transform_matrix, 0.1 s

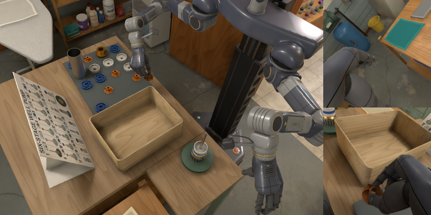R 376 -248 134, -23 35 -91, 84 54 0, 4, tips 15 33 124, 16 60 126, 6 44 68, -10 40 60, -21 40 55. L 556 436 331, -1 0 -100, -50 -87 0, 96, tips 15 12 123, 21 -106 124, 4 -106 125, -13 -107 122, -28 -104 102. Base. Camera 965 438 1126, -42 -41 -81, -74 67 5
right matrix: -0.491 0.841 -0.227 0.376 0.763 0.541 0.354 -0.248 0.420 0.001 -0.907 0.134; gripper: 0.004; thumb: 0.015 0.033 0.124; index: 0.016 0.060 0.126; middle: 0.006 0.044 0.068; ring: -0.010 0.040 0.060; little: -0.021 0.040 0.055
left matrix: 0.868 -0.497 -0.006 0.556 -0.497 -0.868 0.001 0.436 -0.006 0.003 -1.000 0.331; gripper: 0.096; thumb: 0.015 0.012 0.123; index: 0.021 -0.106 0.124; middle: 0.004 -0.106 0.125; ring: -0.013 -0.107 0.122; little: -0.028 -0.104 0.102
base: 0.000 0.000 0.000

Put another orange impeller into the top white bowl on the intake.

right matrix: -0.460 0.860 -0.222 0.374 0.778 0.511 0.366 -0.205 0.428 -0.004 -0.904 0.178; gripper: 0.000; thumb: 0.017 0.045 0.121; index: 0.018 0.049 0.122; middle: 0.006 0.044 0.066; ring: -0.010 0.041 0.058; little: -0.021 0.040 0.054
left matrix: 0.868 -0.497 -0.007 0.556 -0.497 -0.868 0.000 0.436 -0.006 0.003 -1.000 0.331
